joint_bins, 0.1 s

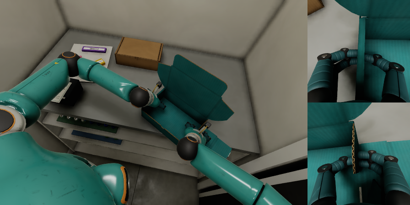R joints 89 52 -92 118 -151 72 17, 538 -109 16, 72 4 -69, -2 -100 -8, 0, tips 0 -10 129, 12 5 130, -12 5 131. L joints 74 50 -67 115 -143 88 -11, 531 137 21, 61 9 -79, 1 -99 -11, 4, tips 0 17 130, 12 -6 126, -12 -3 132. Torso joints 470. Base. Camera 156 -113 667, 45 32 -83, 66 -75 7

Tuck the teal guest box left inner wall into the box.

128 128 128 128 128 128 128 0 128 128 128 128 128 128 128 128 128 127 127 126 129 121 128 130 0 128 129 129 128 128 128 128 127 129 128 128 128 128
